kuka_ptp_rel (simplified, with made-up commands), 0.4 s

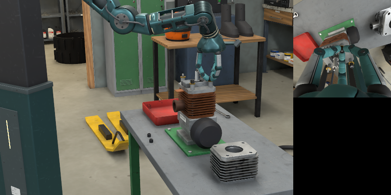R joints 66 41 60 36 -84 116, 360 -469 257, 0 0 -100, -100 0 0, 8, tips 0 -13 152, 10 6 152, -11 6 153. Torso joints 828. Base. Camera -1030 -1163 664, 78 55 -30, 57 -82 -3

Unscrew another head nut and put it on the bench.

PTP_REL {A1 0.46, A2 6.36, A3 -12.74, A4 3.19, A5 -7.95, A6 -20.16}
GRIP(7.9)
SET_thumb({thumb_x 0.0, thumb_y -8.1, thumb_z 3.2})
SET_index({index_x 10.9, index_y 5.4, index_z 5.8})
SET_middle({middle_x -12.7, middle_y 7.3, middle_z 6.7})
